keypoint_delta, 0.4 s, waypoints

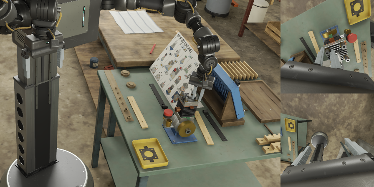R -209 696 1076, 0 100 0, -71 0 -70, 110. L 429 1038 1523, 0 100 0, -96 0 29, 21. Base. Camera 2086, 9 57 82, 99 -15 0

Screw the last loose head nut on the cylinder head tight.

R500500500 L500500500507500461492500537 B500500500
